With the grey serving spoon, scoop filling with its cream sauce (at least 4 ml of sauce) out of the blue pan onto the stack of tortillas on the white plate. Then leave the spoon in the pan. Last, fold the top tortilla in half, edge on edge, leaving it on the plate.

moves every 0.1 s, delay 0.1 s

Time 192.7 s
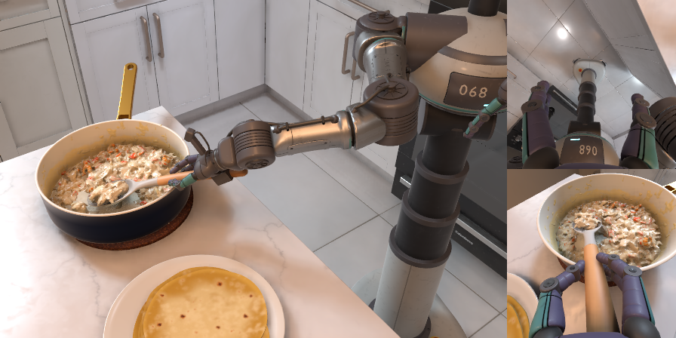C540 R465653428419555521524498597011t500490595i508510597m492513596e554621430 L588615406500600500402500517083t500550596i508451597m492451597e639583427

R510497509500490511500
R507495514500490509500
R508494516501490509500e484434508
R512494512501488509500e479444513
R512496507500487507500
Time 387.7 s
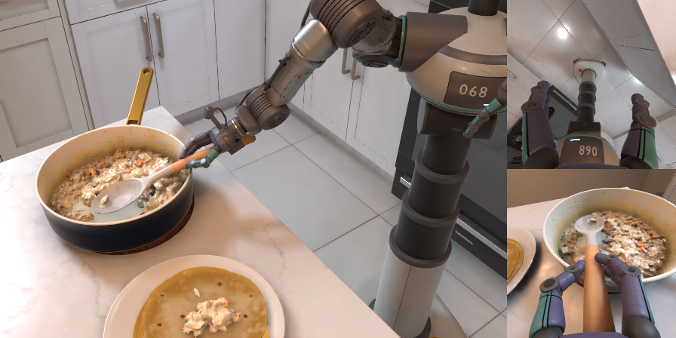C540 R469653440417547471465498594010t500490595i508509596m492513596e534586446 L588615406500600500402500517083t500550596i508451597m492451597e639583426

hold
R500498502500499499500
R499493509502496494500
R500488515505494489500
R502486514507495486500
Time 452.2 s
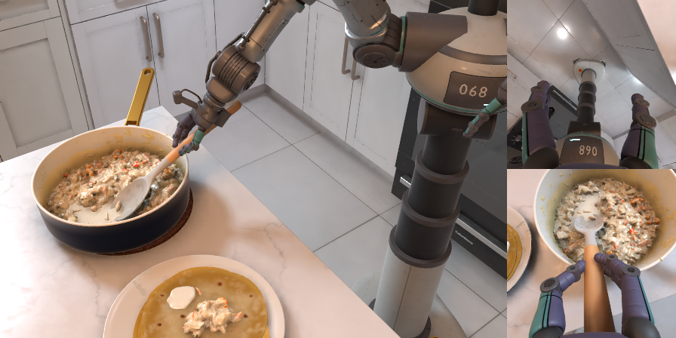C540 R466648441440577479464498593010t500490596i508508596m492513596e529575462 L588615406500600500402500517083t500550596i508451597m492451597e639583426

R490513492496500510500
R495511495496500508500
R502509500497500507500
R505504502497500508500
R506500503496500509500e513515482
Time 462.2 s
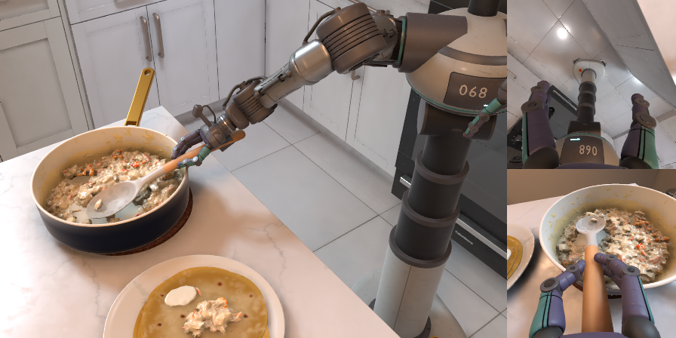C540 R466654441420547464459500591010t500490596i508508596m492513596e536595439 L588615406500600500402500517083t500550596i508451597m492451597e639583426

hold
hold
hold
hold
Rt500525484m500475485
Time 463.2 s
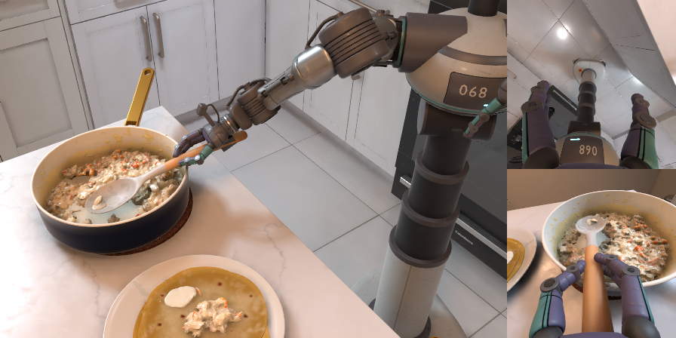C540 R466654441419545464459500591010t500490596i508508596m492513596e537596439 L588615406500600500402500517083t500550596i508451597m492451597e639583426

hold
R502494500501500497500
R503488501503500494500
R505481502505501490500
R506476502507501486500
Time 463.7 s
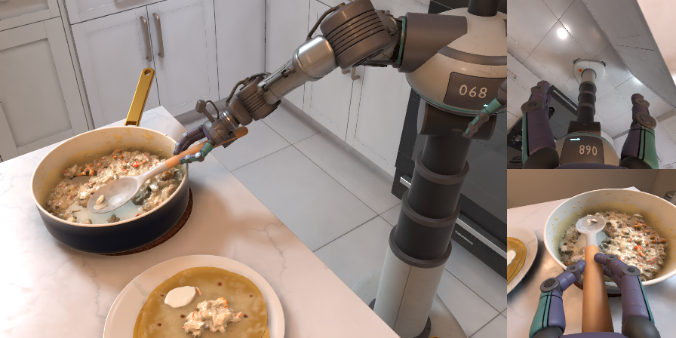C540 R467651441421550465459500591010t500490596i508508596m492513596e537591441 L588615406500600500402500517083t500550596i508451597m492451597e639583426

R505475502508501484500
R504477503508501484500
R501480502508501485500
R497483501508500485500e470484567
R495486501507500485500e471498551
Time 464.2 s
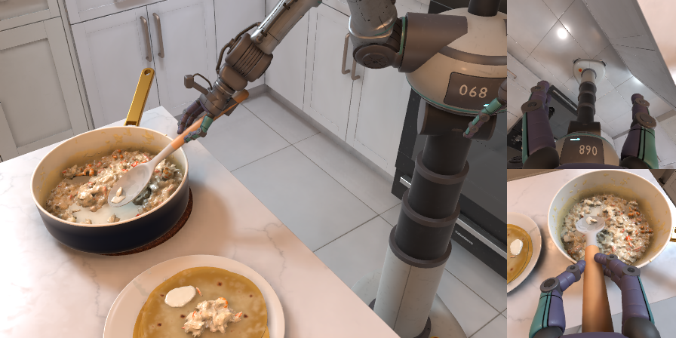C540 R469640442438574475460498592010t500490596i508508596m492513596e534570466 L588615406500600500402500517083t500550596i508451597m492451597e639583426

R496491500506500484500e479505526
R497499499505500487500e485508507
R497506499504500491500
R497509500503500495500
R498509500
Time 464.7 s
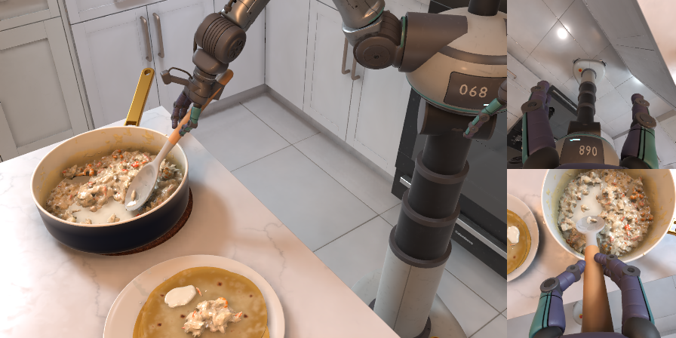C540 R467637442458589483459498591010t500490596i508508596m492513596e523572480 L588615406500600500402500517083t500550596i508451597m492451597e639583426

R501510500498500504500e504500488
R503512500496500509500
R502515499495500512500
R500517497495500513500
R496519496494500513500
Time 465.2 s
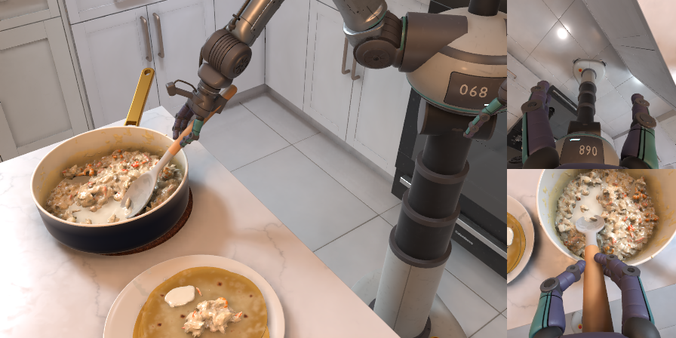C540 R467644442450584480459498591010t500490596i508508596m492513596e525572473 L589615407500600500402500517083t500550596i508451597m492451597e639583426

R493518494494500513500
R491516493495500512500
R490514492495500510500
R494512495496499507500
R500508499497499506500
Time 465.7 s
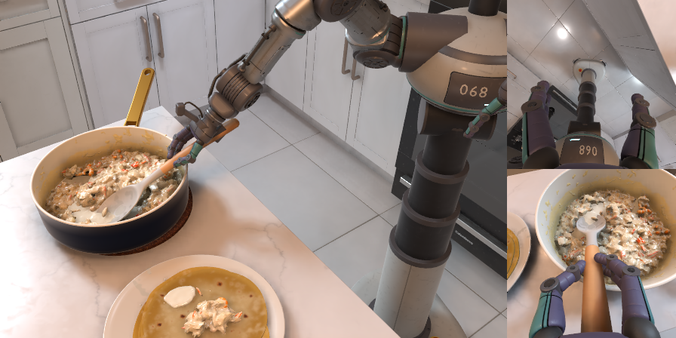C540 R463653439432568472460498592010t500490596i508508596m492513596e528581454 L589615406500600500402500517083t500550596i508451597m492451597e639583426

R504504502497500508500
R507501503496500510500
R508497503495500512500
R507494503494500513500
R505495502496500508500
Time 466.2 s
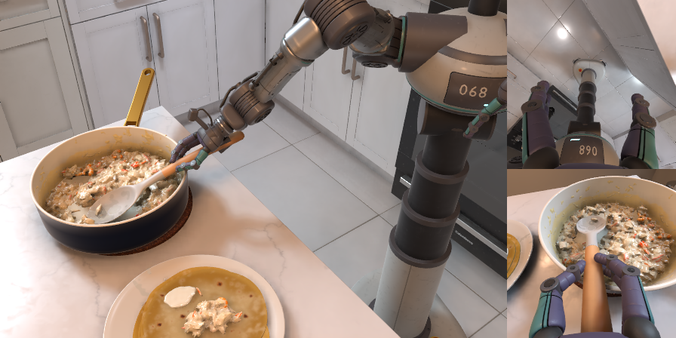C540 R465654439422553468460498592010t500490596i508508596m492513596e532588446 L588615406500600500402500517083t500550596i508451597m492451597e639583426

hold
Re502503497
hold
hold
hold
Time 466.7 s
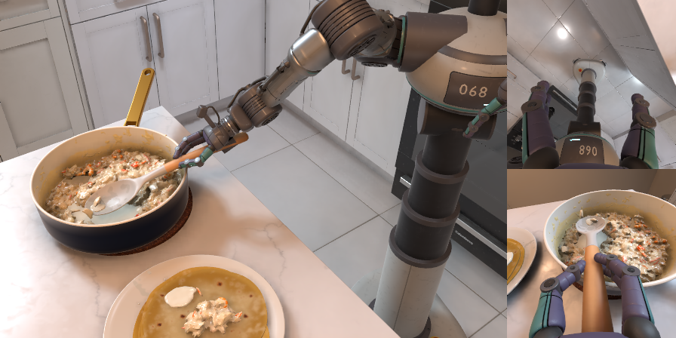C540 R466653440418546466461498592010t500490596i508508596m492513596e534590443 L588615406500600500402500517083t500550596i508451597m492451597e639583426

hold
hold
hold
hold
hold
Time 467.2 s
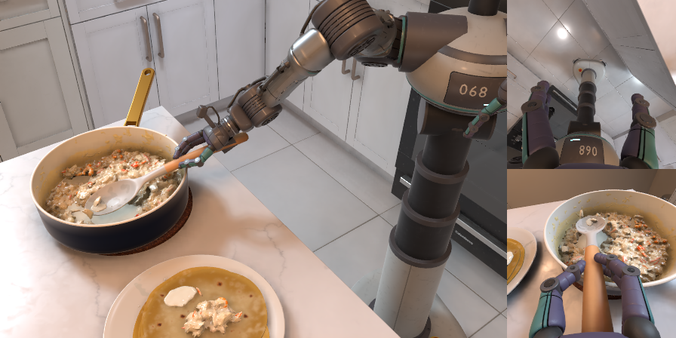C540 R466653440418546466461498592010t500490596i508508596m492513596e534590443 L588615406500600500402500517083t500550596i508451597m492451597e639583426

hold
R500500500500500501500
hold
hold
hold
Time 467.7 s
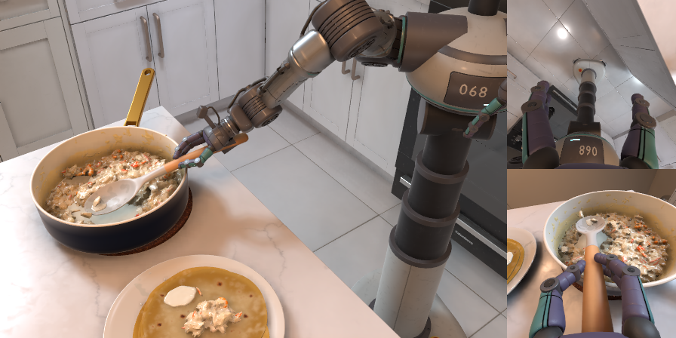C540 R466653440418546466461498592010t500490596i508508596m492513596e534590443 L588615406500600500402500517083t500550596i508451597m492451597e639583426

R503492506503498493500
R506485511506496487500
R507484513507498484500
R506487510507500484500
R501494505507500485500
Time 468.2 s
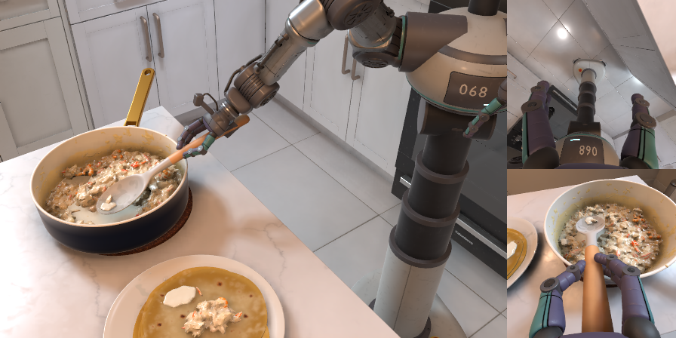C540 R468649443428561467457498590010t500490596i508508596m492513596e533579452 L588615407500600500402500517083t500550596i508451597m492451597e639583426

R497500501506500488500
R497503500504500493500
R498505499501500498500
R494506494499500502500
R490507490498500504500
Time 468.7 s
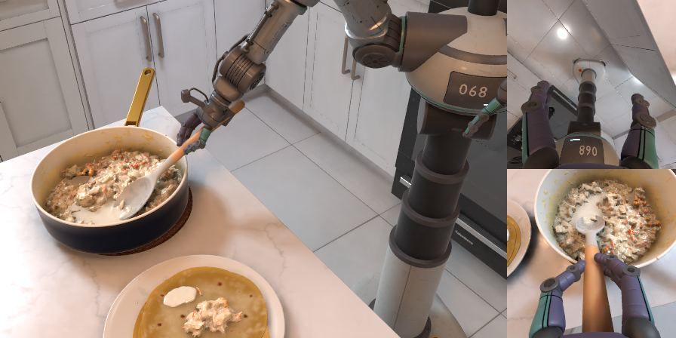C540 R468649444440575473457498590010t500490596i508508596m492513596e529574463 L588615407500600500402500517083t500550596i508451597m492451597e639583426

R488509489497500506500t500525483i500484491m500476486
R489512490496500508500
R495511494496500507500
R502509499497500507500
R505505503496500508500e509514481
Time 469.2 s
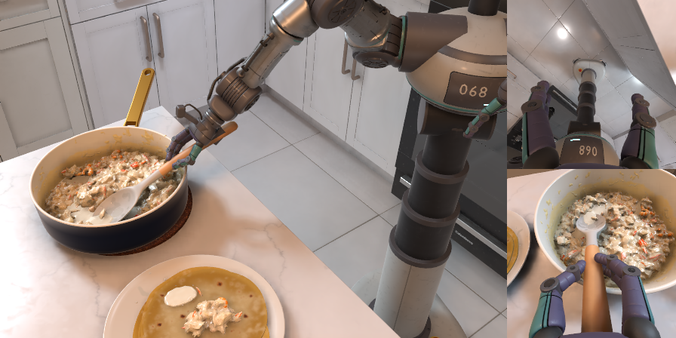C540 R463654439431566469457498590010t500490596i508508596m492513596e528582453 L588615406500600500402500517083t500550596i508451597m492451597e639583426

R506501503495499509500
R507497503494499512500
R508493505495500512500
R506488507499499502500
R504484509504498490500
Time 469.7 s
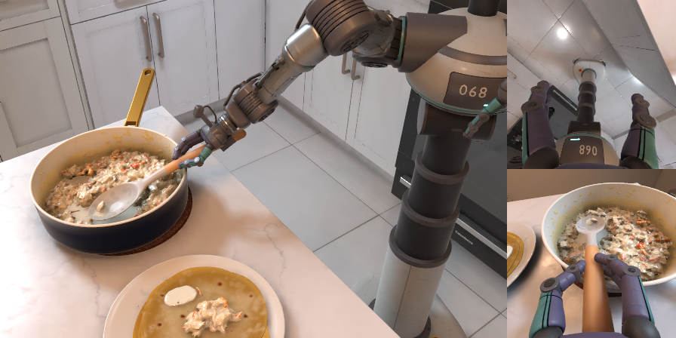C540 R466654441421549464457498590010t500490595i508508596m492513596e533589444 L588615406500600500402500517083t500550596i508451597m492451597e639583426

R505484511507498485500
R505486509508499484500
R501493505508500485500
R497500501507500488500
R496504500504500493500
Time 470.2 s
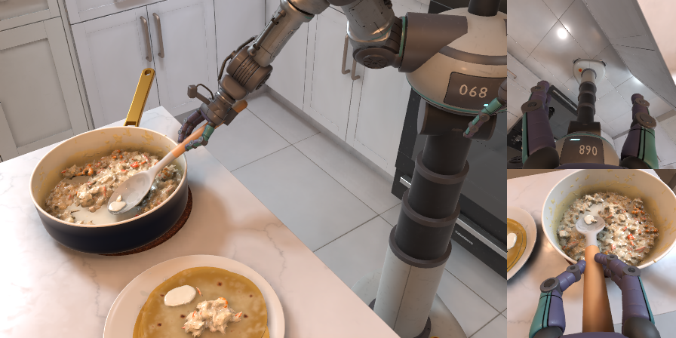C540 R469647445436570469454498589010t500490595i508508596m492513596e531574461 L588615406500600500402500517083t500550596i508451597m492451597e639583426

R498505499501500498500
R495506495499500502500
R490507490498500505500e498514479
R488509489497500506500e499519474
R489511489496500507500e499521474
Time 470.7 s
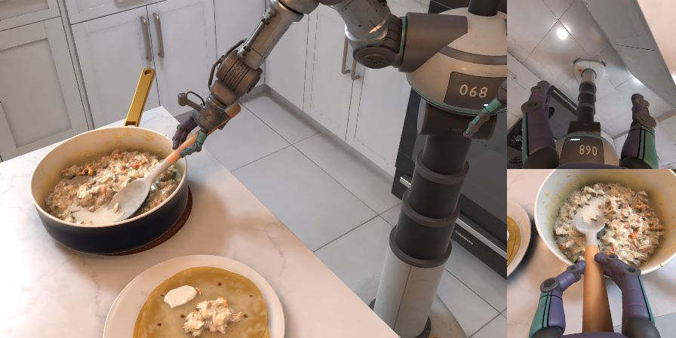C540 R466650443438572470454498589010t500490595i508509596m492513596e528577460 L589615407500600500402500517083t500550596i508451597m492451597e639583426

R495511494496500507500
R502509499496500507500
R505505502496500508500
R506501503495500509500
R507497504494500512500
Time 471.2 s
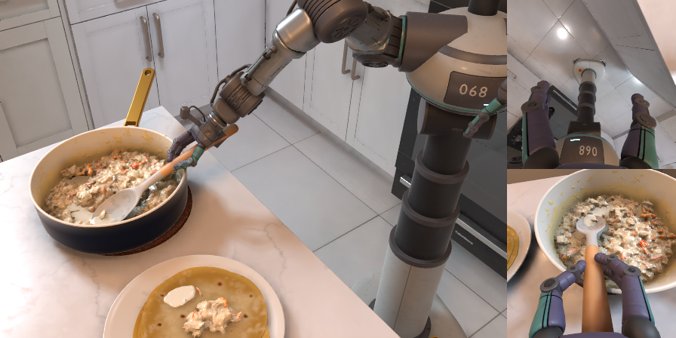C540 R464655440429561465455498589010t500490595i508509596m492513596e529586448 L588615406500600500402500517083t500550596i508451597m492451597e639583426

R507494504494500513500
R505495503496500508500
hold
hold
hold
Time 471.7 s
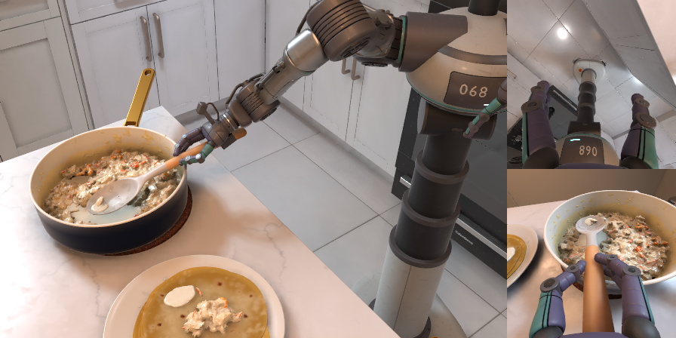C540 R466653442420546461455498589010t500490595i508509596m492513596e532591443 L588615406500600500402500517083t500550596i508451597m492451597e639583426

hold
hold
hold
hold
hold
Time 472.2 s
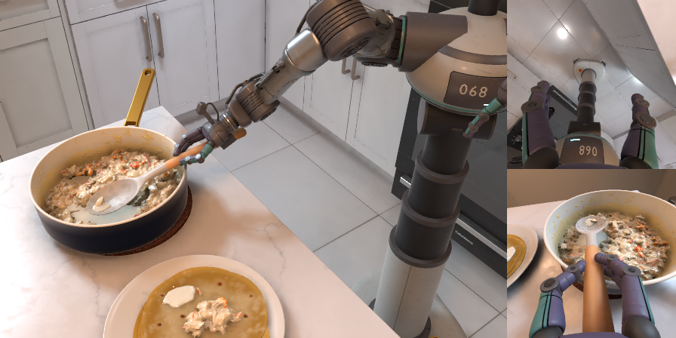C540 R466653442420546461455498589010t500490595i508509596m492513596e532590443 L588615406500600500402500517083t500550596i508451597m492451597e639583426

hold
hold
hold
hold
hold
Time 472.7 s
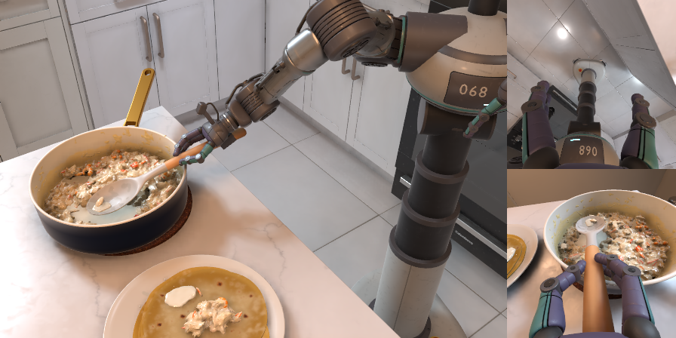C540 R466653442420546461455498589010t500490595i508509596m492513596e532590443 L588615406500600500402500517083t500550596i508451597m492451597e639583426

R501492504503499494500
R502485508507499487500
R505484509508499484500
R505487508508500484500
R501494505508500486500
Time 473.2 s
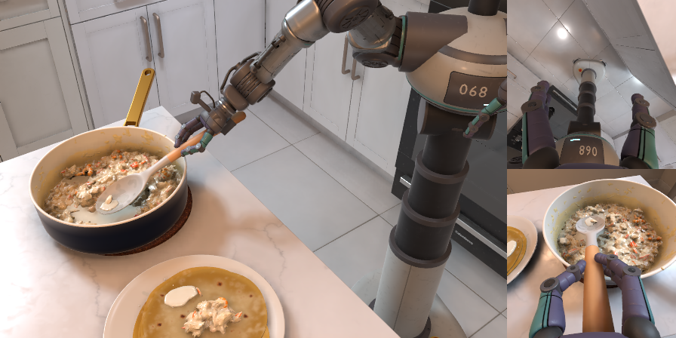C540 R467649444429561464454498589010t500490595i508509596m492513596e532580452 L588615407500600500402500517083t500550596i508451597m492451597e639583426

R497500501507500488500
R497504500
R498505499
R495506495499500502500
R489507490498500504500e497515481
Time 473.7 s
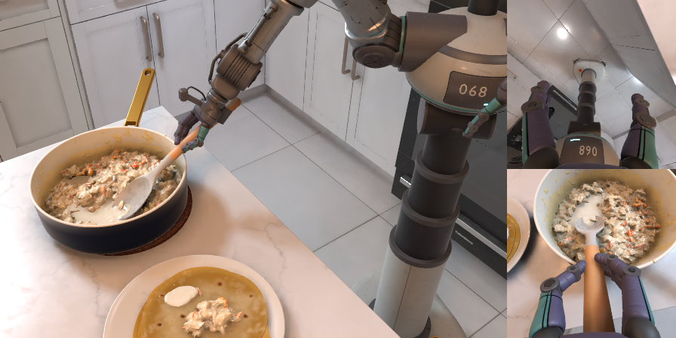C540 R467649445440575471453498589010t500490595i508509596m492513596e528574463 L588615407500600500402500517083t500550596i508451597m492451597e639583426

R487510489497500506500
R489512490496500507500
R495511494496500507500
R501508499496500507500
R505504502496500508500
